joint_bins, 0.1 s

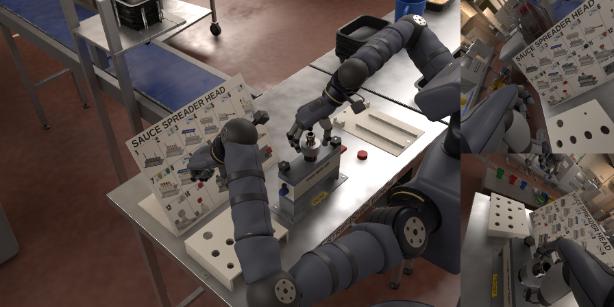R joints 115 23 -84 116 90 -68 49, 399 64 191, 1 -1 -100, 63 78 0, 58, tips 15 10 124, 24 83 125, 7 84 125, -10 40 66, -21 39 59. L joints 141 75 -106 113 90 -89 41, 461 364 248, 0 0 -100, -100 -9 0, 29, tips 16 -16 107, 16 -78 108, 6 -43 74, -10 -40 66, -22 -39 60. Torso joints 624. Base. Camera -195 908 1070, 55 -51 -66, -73 -68 -9

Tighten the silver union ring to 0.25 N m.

115 128 138 118 146 126 78 153 128 128 128 128 128 128 128 128 128 128 128 128 128 128 128 128 128 128 128 128 128 128 79 128 128 128 128 128 128 128 128 128 128 128 128 128 128 128 128 128 128 128
